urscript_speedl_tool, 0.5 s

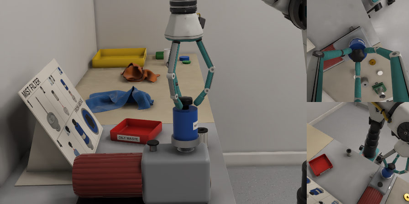R 63 319 1030, 0 100 -1, 47 -1 -88, 38, tips 0 -25 200, 22 13 200, -22 13 200. Camera 577, -1 30 96, 100 3 0

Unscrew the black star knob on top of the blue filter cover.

speedl(in_tool([-0.001, -0.001, 0.000, 0.01, -0.01, -0.10]), a=5)
rq_move(234)
set_thumb([0.000, 0.060, -0.024])
set_index([-0.072, -0.043, -0.033])
set_middle([0.073, -0.041, -0.033])
